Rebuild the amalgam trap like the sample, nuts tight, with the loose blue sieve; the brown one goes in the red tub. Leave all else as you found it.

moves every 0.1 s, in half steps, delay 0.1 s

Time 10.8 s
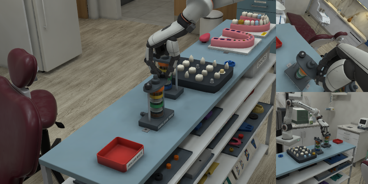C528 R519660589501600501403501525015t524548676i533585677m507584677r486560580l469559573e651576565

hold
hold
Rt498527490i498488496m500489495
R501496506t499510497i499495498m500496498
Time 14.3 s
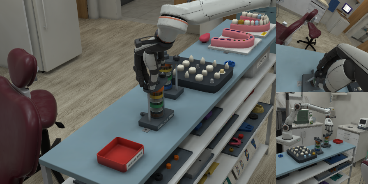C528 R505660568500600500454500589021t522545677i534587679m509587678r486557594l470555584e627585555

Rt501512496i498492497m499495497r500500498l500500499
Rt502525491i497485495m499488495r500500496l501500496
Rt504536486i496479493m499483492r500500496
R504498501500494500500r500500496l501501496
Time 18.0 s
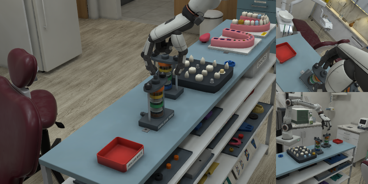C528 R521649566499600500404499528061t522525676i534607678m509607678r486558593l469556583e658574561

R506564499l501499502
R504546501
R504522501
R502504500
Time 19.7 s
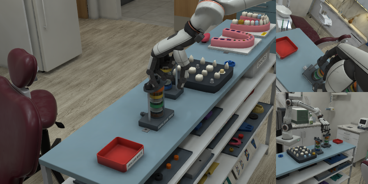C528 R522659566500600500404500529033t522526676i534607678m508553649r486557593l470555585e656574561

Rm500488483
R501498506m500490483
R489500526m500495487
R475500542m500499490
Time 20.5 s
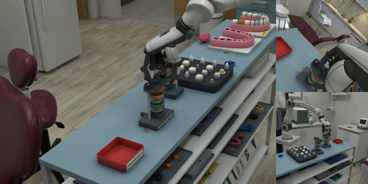C528 R515659573500600500404500530023t522525676i532600677m507539618r486557593l470555585e649576562

R508500449m500503494
R536498462m500503494
R551496492m500503494
R549496522m500503494
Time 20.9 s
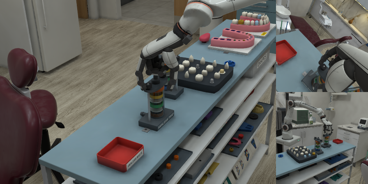C528 R514660564500600500404500529031t522525676i535614679m508542610r486558593l470555585e649576560

R525498546m500503494
R494498558m500504494
R465500540m500504495
R453502511m500504495
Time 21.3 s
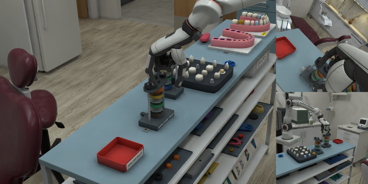C528 R519659571499600500404500529027t522525676i533600677m507547601r486558593l470555585e652575562

R460502478m500504495
R479500453m500504495
R508498449m500505496
R536496462m500505496
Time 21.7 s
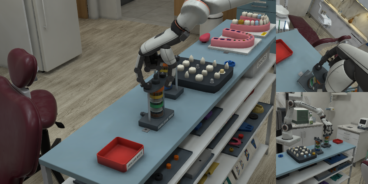C528 R512660567500600500405500530036t522526676i534612679m507553594r486558593l470555585e647576561

R551496492500500500500
R549498522
R524498546
R494498558
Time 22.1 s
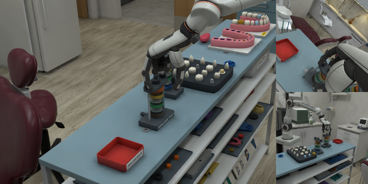C528 R520659564500600500404500529035t522525676i536607678m507557591r486558593l470555585e654575560

R466502538
R453504511
R460502476
R479500453
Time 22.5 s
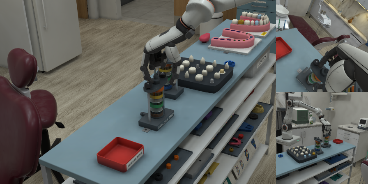C528 R514659572501600500405501530034t522525676i532605678m507557591r486558593l470555585e647576562

R508498449
R536496464
R550496494
R549498522
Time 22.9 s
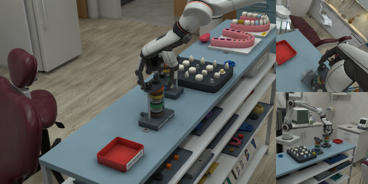C528 R514659564500600501405500530039t522525676i535614679m507557591r486558593l470555585e649576560

R525498546
R496498558
R467500540
R453502511
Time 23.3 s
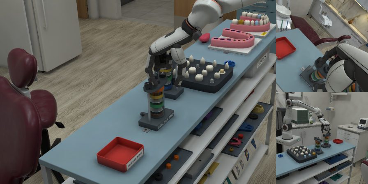C528 R520658570500600500404500529032t522525676i534600677m507557591r486558593l470555585e654575561

R460502478
R477500453
R508498449
R536498464
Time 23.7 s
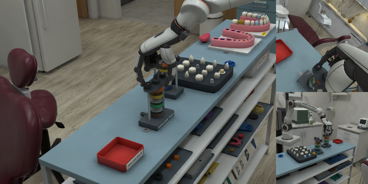C528 R511659568501600500405501530038t522525676i533611679m507557591r486558593l470555585e646577561

R553496492
R551498522
R524498546
R494500558
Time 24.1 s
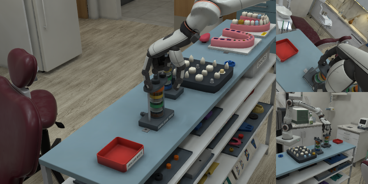C528 R520659564500600500404500529037t522525676i538610679m507557591r486558593l470555585e654575560

R468500538
R454502507
R460500476
R476498456
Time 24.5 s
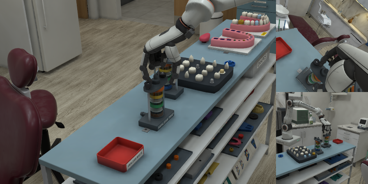C528 R513659572501600500405501530036t522525676i533608678m507557591r486558593l470555585e647576562

R493498466
hold
hold
hold
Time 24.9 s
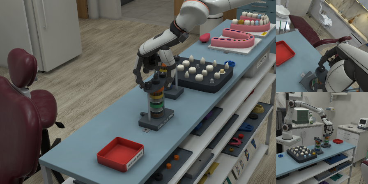C528 R511659566501600501405500530036t522525676i534609678m507557591r486558593l470555585e646577561

hold
R521498488
R541498480
R552496494
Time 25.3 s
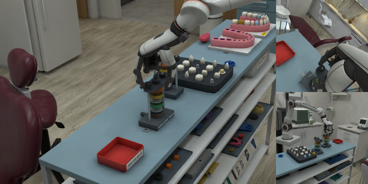C528 R512659565500600500405500530037t522525676i535611679m507557591r486558593l470555585e647576561

R555498521
R556500538
R557502542
R559502551
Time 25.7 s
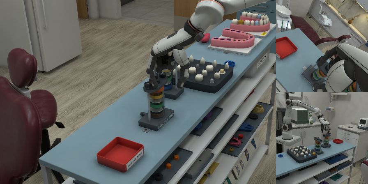C528 R525659568500600500404500529035t522525676i534607678m507557591r486558593l470555585e661574561

R558500569
R543500580
R523502578
R498502571
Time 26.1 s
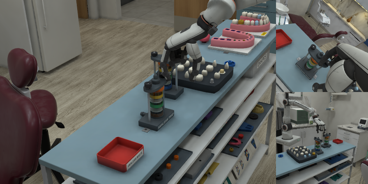C528 R534659581500600500405500530035t522525676i534607678m507557591r486558593l470555585e667573561

R478500559
R461500531
R452502507
R458502475
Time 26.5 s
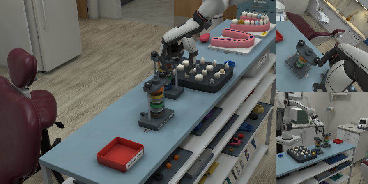C528 R531659594500600500405501530033t522525676i533601678m507557591r486558593l470555585e661574563

R477500453
R509498447
R535500460
R549500489
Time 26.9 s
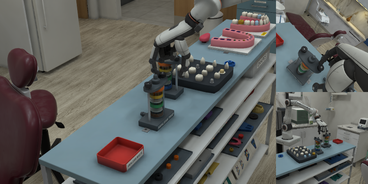C528 R527660586500600500405500530039t522525676i535615679m507557591r486558593l470555585e660574562

R549500518
R526498544
R497498556
R467498544
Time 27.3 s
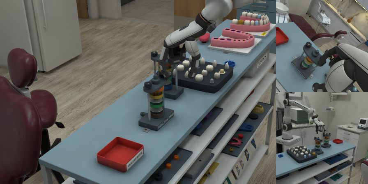C528 R534660587500600500404500528033t522525676i536603678m507557591r486558593l470555585e665573562

R453504511
R458502475
R477500453
R508498449
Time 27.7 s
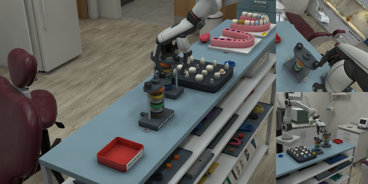C528 R525659591501600500405501530037t522525676i533610679m507557591r486558593l470555585e657574564

R535498460
R549498489
R549500518
R526498544
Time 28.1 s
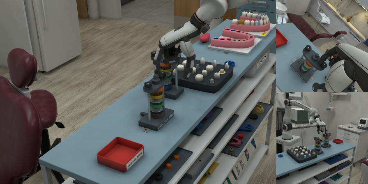C528 R532659585500600500404500529038t522525676i538613679m507557591r486558593l470555585e665573562

R496498558
R467498544
R453504511
R458502473
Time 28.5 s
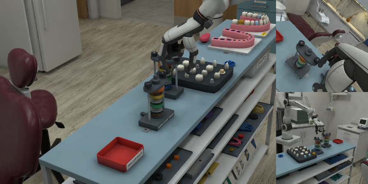C528 R529659594500600500404500529034t522525676i533604678m507557591r486558593l470555585e659574564

R479498453
R508498449
R535498460
R551498490
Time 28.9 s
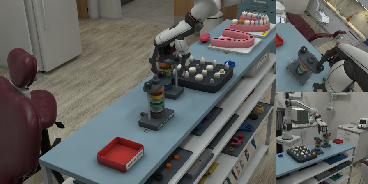C528 R527659586500600500405500530039t522525676i535615679m507557591r486558593l470555585e661574562

R549498520
R525498546
R495498556
R467498540
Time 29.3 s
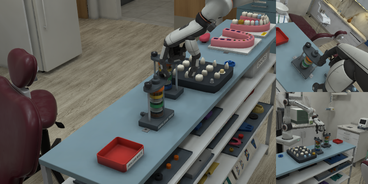C528 R534659590500600500404500528032t522525676i535601677m507557591r486558593l470555585e664574562

R451504511
R458502475
R475500454
R491498462
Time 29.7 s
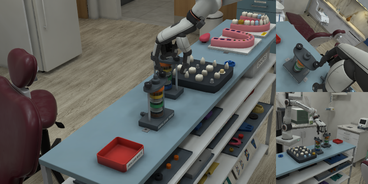C528 R525659591501600500405501530037t522525676i533610679m507557591r486558593l470555585e657574564

hold
hold
hold
R517498485
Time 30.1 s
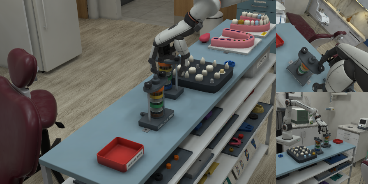C528 R524659588500600500405500530037t522525676i534611679m507557591r486558593l470555585e657574563

R535498476
R547498489
R548498514
R531498539
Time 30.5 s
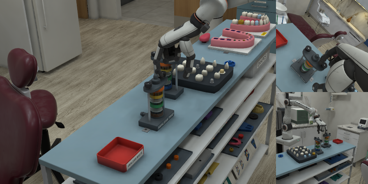C528 R531659584500600500404500529037t522525676i536611679m507557591r486558593l470555585e665573562

R507498555
R479498545
R458502524
R456502497
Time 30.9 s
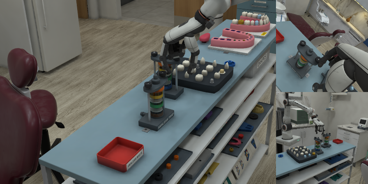C528 R532658593500600500404500529032t522525676i533601677m507557591r486558593l470555585e663574563

R462500474
R476494475
R489490492
R496478501500502502500
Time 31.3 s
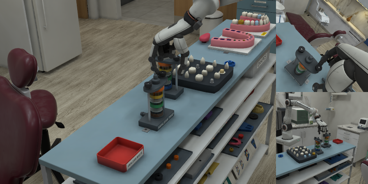C528 R524658590501600500405501530036t522525676i534608678m507557591r486558593l470555585e655575564

R498468500500506502500
R493472496500514502500
R487484495500522500500
R485494495500526498500
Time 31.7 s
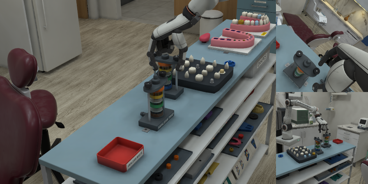C528 R523653590500600500406500535036t522525676i534608678m507557591r486558593l470555585e656575563

R486496497502524500500
R488498498502518500500
R494498499500512500500
R498498498500506500500
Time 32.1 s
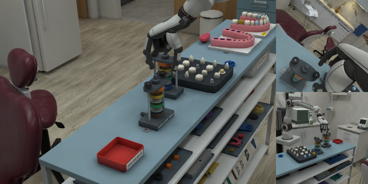C528 R519653589500600500415500552036t522525676i534608678m507557591r486558593l470555585e651575563

hold
hold
hold
Rt500505501i500493500m499499546
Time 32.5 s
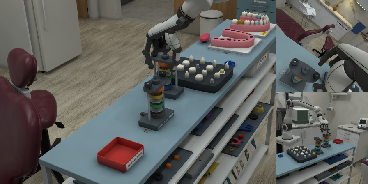C528 R519652589500600500415500553036t522525676i534608678m507557591r486558593l470555585e651575563

Rt500511501i500488500m501537587
Rt500511501i500488500
Rt500505500i500494500
Rm501512506
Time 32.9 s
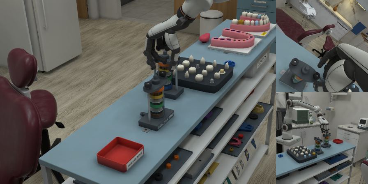C528 R519653589500600500415500553035t522536677i534596678m508589676r486558593l470555585e651575563

Rt500507498i499496499m500499499r500500499l501500499
R502506500t500502500i500499500m500501500r500499500l501500500
R502518500t500502500
R502526500r500500501
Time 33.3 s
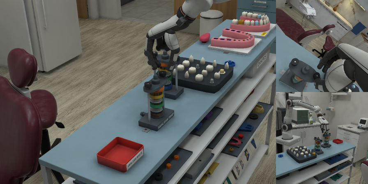C528 R519653589500600500415500553032t522540676i533593678m509592677r486557593l470555584e651575563

R502526500
R502518500
hold
hold
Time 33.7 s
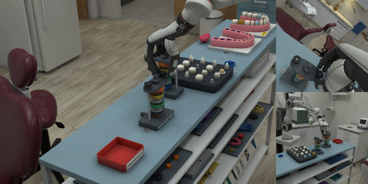C528 R519659589500600500415500553034t522538677i534594678m509594678r486557594l470555585e650576563

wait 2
Rt500503500i500496500m500497500
Rt500509500i500490500m500492500
Rt500512500i500488500m500488500
Rt500510500i500493500m500494500
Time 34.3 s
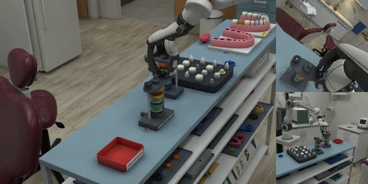C528 R519659589500600500415500553023t522544677i534587679m509589678r486557594l470555585e650576563

Rt500500499m500499500
Rt500504498i499497498m500499498r500500499l500500499
Rt501508497i499495498m500496498r500500496l500501497
Rt501511497i499495498m500495498l501500496
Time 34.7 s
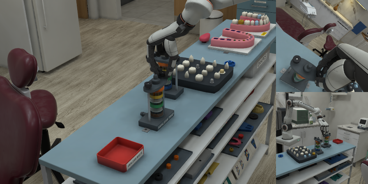C528 R519659589500600500415500553019t521545677i534584678m509586678r486557593l470555584e650576563

R504498501500498500500t501507498i499496499m500497499r500500496l501501496
R504498501500480500500r500500496l501501496
R502498500500460500500r500500496
R502498500498452500500t501507499r500501496l501501497
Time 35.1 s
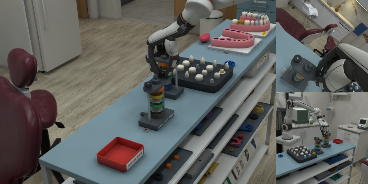C528 R519659589501600501410500544018t521546676i534584678m509586678r486557588l470557579e651575564

R504498503498452502500t501509498i499495498m500496498r500501496l500501497
R504498503498452502500r500501496l500501497
R502498500498452502500t502510497r500501496l500501497
R502498500498450502500m500495498l500501497
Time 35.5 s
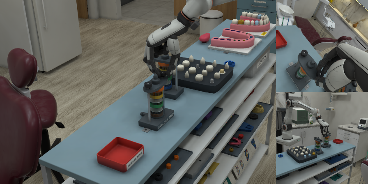C528 R519659589501600501401501513018t521546676i534584678m509586678r486558584l470558576e650576565

R502496500500450502500r499501497
R502486500498460502500
R502464502498480500500t501509498r499502499l500501499
R491458516498500500500
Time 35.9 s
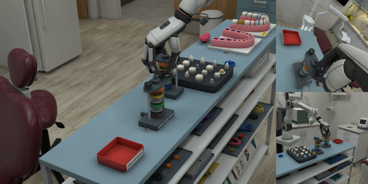C528 R519657589500600501403500477018t522546676i534584678m509586677r486559580l469559573e646577569

R469476543498516500500
R455510562498522500500
R455546562500522500500
R468574547502518502500
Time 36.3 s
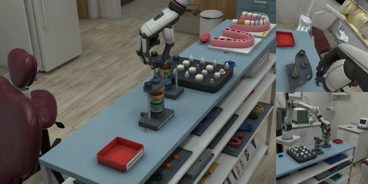C528 R512654597501600500401501486018t521546676i534584678m509586677r485560580l469560572e640579572

R482590527502510502500
R493598513502506502500
R499606504
R502602500
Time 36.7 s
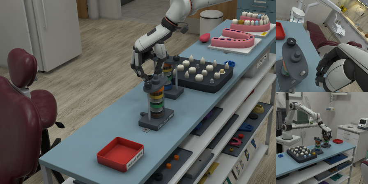C528 R507675604501600500400501496018t521546676i534584678m509586677r485560580l469560572e631584576

R504600499
R504588499
R502568498
R502540498
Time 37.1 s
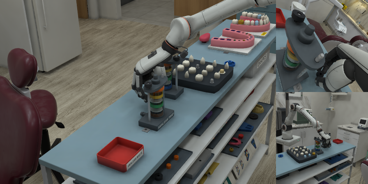C528 R507696604501600500400501496018t521546676i534584678m509586677r485560580l469560572e626587578

R502516498
hold
hold
Rt501505498i500497499m500498499
